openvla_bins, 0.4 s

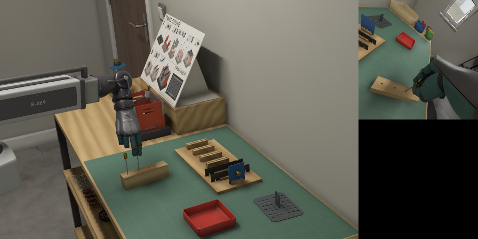R -140 101 1944, 9 91 39, 21 37 -91, 4, tips 16 40 122, 24 61 122, 6 56 123, -8 30 72, -17 31 63. Base. Camera 964, -9 -91 -39

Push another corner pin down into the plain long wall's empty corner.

128 124 126 128 128 128 0 128 128 128 128 128 128 128 127 127 128 127 125 128 128 126 128 128 128
